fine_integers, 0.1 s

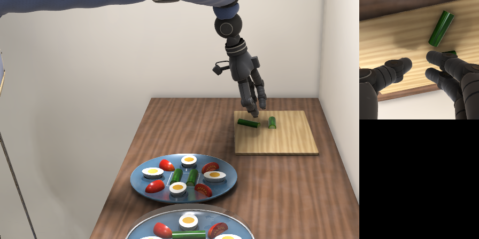R 894 -139 943, 31 -2 -95, 49 86 14, 21, tips 0 -23 176, 15 20 178, -15 21 178. Base. Camera 368 -1654 1529, 18 91 -36, 98 -21 -3
89441,-13923,94263,7453,27320,951,2110,0,-2280,17646,1517,2034,17793,-1517,2125,17818,0,0,0

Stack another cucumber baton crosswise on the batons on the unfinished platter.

94465,-11254,93216,7087,27108,-145,2114,0,-2350,17637,1517,2038,17770,-1517,2155,17844,-7,-8,-5
